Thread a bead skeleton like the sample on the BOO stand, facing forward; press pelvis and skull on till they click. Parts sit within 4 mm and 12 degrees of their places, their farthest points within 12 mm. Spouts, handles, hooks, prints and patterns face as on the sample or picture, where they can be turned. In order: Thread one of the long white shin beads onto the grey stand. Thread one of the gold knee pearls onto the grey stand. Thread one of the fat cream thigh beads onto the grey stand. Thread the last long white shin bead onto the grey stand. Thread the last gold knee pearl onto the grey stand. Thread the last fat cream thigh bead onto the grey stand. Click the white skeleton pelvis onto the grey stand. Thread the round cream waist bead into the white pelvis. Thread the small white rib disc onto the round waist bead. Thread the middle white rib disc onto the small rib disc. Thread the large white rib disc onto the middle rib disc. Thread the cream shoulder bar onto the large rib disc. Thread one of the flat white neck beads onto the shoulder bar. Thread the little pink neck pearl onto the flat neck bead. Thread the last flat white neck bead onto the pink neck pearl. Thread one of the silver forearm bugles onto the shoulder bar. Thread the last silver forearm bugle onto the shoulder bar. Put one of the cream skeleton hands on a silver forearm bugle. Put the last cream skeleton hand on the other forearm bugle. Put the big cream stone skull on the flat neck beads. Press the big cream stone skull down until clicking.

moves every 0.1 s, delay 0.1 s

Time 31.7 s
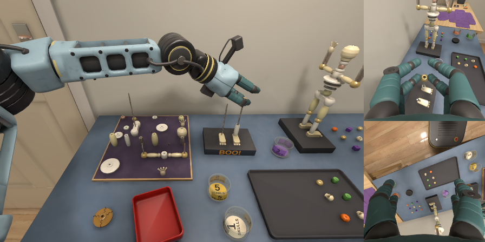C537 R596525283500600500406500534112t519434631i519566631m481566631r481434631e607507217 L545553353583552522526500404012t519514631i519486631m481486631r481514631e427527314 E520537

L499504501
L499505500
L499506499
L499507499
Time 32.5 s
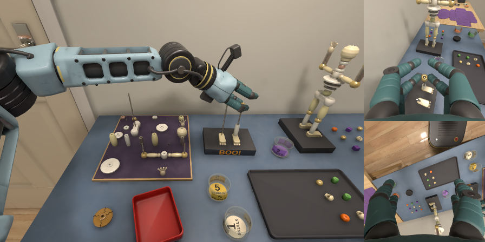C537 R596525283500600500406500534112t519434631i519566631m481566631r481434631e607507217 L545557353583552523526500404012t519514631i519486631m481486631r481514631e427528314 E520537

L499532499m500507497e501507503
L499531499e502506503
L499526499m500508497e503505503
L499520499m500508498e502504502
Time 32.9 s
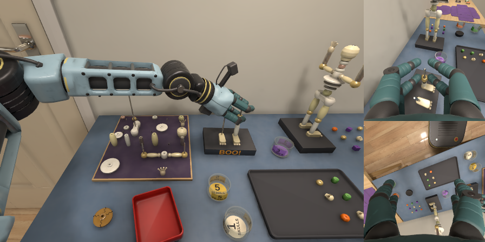C537 R596524283500600500406500534112t519434631i519566631m481566631r481434631e607506217 L545568353583552523526500404012t519514631i519486631m481486631r481514631e427530315 E520537

Le502503502
hold
hold
Lm500508497
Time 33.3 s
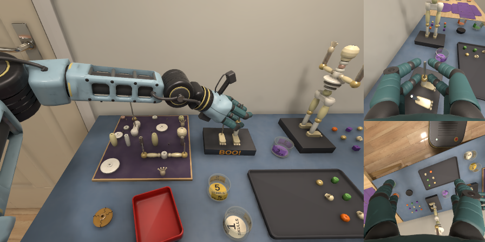C537 R596524283500600500406500534112t519434631i519566631m481566631r481434631e607506217 L545572353583552522526500404012t519514631i519486631m481486631r481514631e428531316 E520537

hold
Lr500491497
Lt500506500i500494500m500501497r500499497
Lm500499497r500500497
Lm500498498r500501498
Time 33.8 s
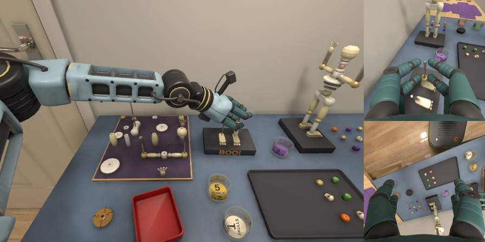C537 R596525283500600500406500534112t519434631i519566631m481566631r481434631e607507217 L544572353583552522526500404014t519515631i519485631m481486631r481514631e428531316 E520537

Li500497500m500498499r500501499
Lm500497500r500502500
Lm500496501r500503501
L499494499m500497502r500504502
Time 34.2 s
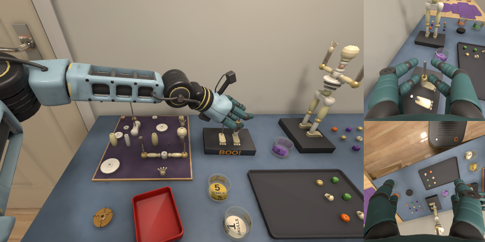C537 R596525283500600500406500534112t519434631i519566631m481566631r481434631e607507217 L545572353583552522526500404023t519520631i519480631m481484629r481516629e428531316 E520537

L499486499
L497472498t500502500i500499500m500497501r500504501
L493458496
L485448492500501500500i500499500
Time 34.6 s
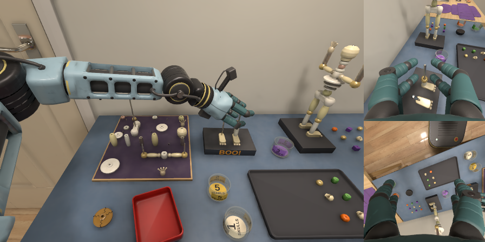C537 R596525283500600500406500534112t519434631i519566631m481566631r481434631e607506217 L544569353582552523526500404024t519520631i519480631m481480631r481520631e427531315 E520537

L474444487i500499500e477490486
L461449482500503502500e468494482
L449460478499505503500e459502479
L440476476499506504500
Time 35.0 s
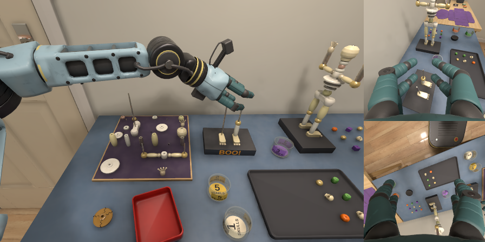C537 R596525283500600500406500534112t519434631i519566631m481566631r481434631e607507217 L538552350582552522526500403027t519522631i519479631m481478631r481522631e420528311 E520537

L435491478499508505500
L432504481499509506500
L432514484498510507500
L432521488498510508500
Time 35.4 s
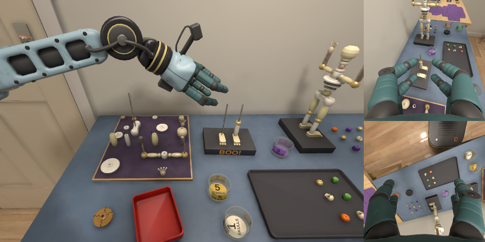C537 R596524283500600500406500534112t519434631i519566631m481566631r481434631e607507217 L518547344581556516519501402027t519522631i519478631m481478631r481522631e405533304 E520537

L433526492498510508500
L433529496499510508500
L434531500499510508500
L434532504499509508500
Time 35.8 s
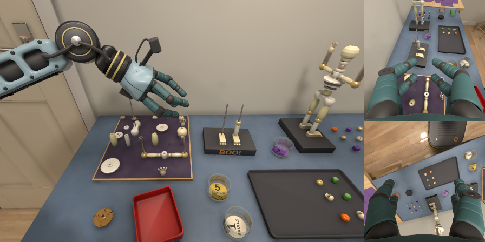C537 R596524283500600500406500534112t519434631i519566631m481566631r481434631e607507217 L500553341579561508510501400027t519522631i519478631m481478631r481522631e394543295 E520537

L434532507499509507500
L434531511500508507500
L435531514500508506500
L438530516500507506500
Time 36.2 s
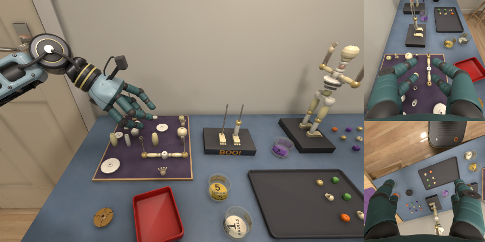C537 R596524283500600500406500534112t519434631i519566631m481566631r481434631e607507217 L476564343574567499499501400027t519522631i519478631m481478631r481522631e388550288 E520537

L444529517500505505500
L454527515
L467524511
L479520507500501502500
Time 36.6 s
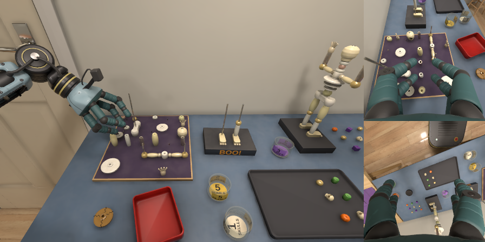C537 R596524283500600500406500534112t519434631i519566631m481566631r481434631e607507217 L458573348571571495492501400027t519522631i519478631m481478631r481522631e386553284 E520537

hold
hold
hold
hold
